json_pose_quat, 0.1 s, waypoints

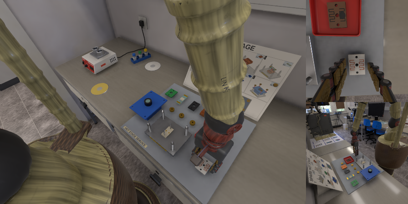R 407 235 51, 0 0 -100, 86 -50 0, 52. Base. Camera 335 0 615, -25 64 -73, 96 25 -10
{"arm": {"position": [0.407, 0.235, 0.051], "rotation": [0.001, 0.867, 0.499, -0.002], "gripper": 0.052}, "base": [0.000, 0.000, 0.000]}

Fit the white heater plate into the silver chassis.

{"arm": {"position": [0.407, 0.236, 0.037], "rotation": [0.000, 0.866, 0.500, -0.001]}}
